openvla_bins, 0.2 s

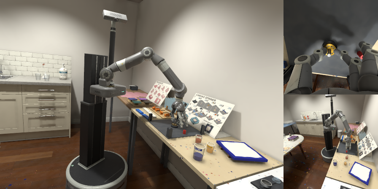R 284 225 1329, -10 98 20, 54 22 -81, 20, tips 0 -24 176, 30 95 176, 0 20 177, -30 95 176. Base. Camera 516, 10 -97 -20

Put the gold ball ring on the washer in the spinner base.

128 128 128 128 128 128 38 128 122 129 128 142 120 128 137 130 128 141 121 128 128 128
